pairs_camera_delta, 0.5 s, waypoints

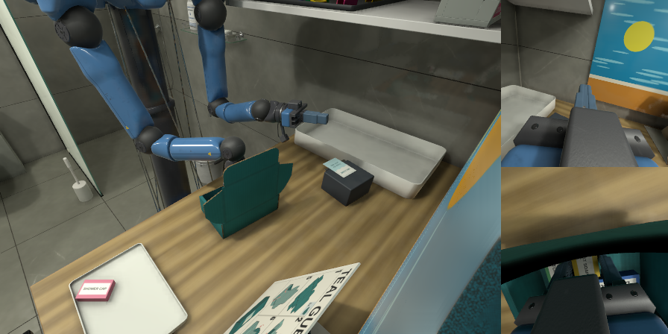R -18 145 865, 15 89 43, -82 36 -45, 52. L 225 -148 795, 83 23 -51, -54 52 -66, 0. Base. Camera 668, 0 -79 -62

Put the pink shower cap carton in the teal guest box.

R: position x=-27 y=-62 z=-27 rotation rx=-0.1 ry=-0.7 rz=-0.8 | L: position x=+0 y=+0 z=+0 rotation rx=+0.1 ry=+0.0 rz=+0.0 grip=+4 | base forward=+0 left=+0 turn_left=+0.0
